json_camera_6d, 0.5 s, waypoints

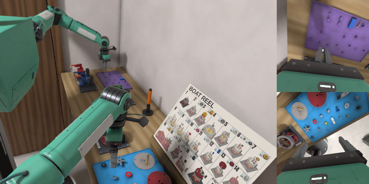R -83 203 707, -8 86 50, 6 51 -86, 110. L -262 -186 1578, -8 85 51, 52 47 -71, 8. Base. Camera 1536, 8 -86 -50
{"right": {"position": [-0.083, 0.203, 0.707], "rotation": [0.995, 0.038, 0.090, 0.058, 0.509, -0.859], "gripper": 0.110}, "left": {"position": [-0.262, -0.186, 1.578], "rotation": [0.850, -0.212, 0.482, 0.521, 0.473, -0.710], "gripper": 0.008}, "base": [0.000, 0.000, 0.000]}

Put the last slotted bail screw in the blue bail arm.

{"right": {"position": [-0.083, 0.203, 0.706], "rotation": [0.995, 0.038, 0.090, 0.058, 0.510, -0.858], "gripper": 0.110}, "left": {"position": [-0.365, -0.194, 1.415], "rotation": [0.591, -0.365, 0.719, 0.803, 0.355, -0.479], "gripper": 0.000}, "base": [0.000, 0.000, 0.000]}
